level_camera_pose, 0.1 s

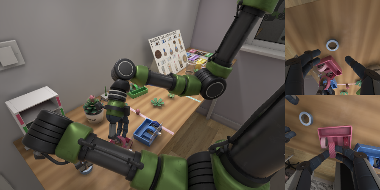R -66 455 375, 5 99 -16, 31 13 94, 11, tips 0 -14 145, 12 13 146, -12 13 146. L -183 475 309, 18 97 14, -59 0 81, 62, tips 0 41 145, 12 -38 146, -12 -39 146. Base. Camera 1354, 2 58 82, 100 -4 0
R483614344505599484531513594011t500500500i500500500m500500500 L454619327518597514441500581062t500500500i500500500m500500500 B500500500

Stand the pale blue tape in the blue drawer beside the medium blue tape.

R484620344505599484531514594000t500510496i500492497m500491497 L454624327518597513441500581063
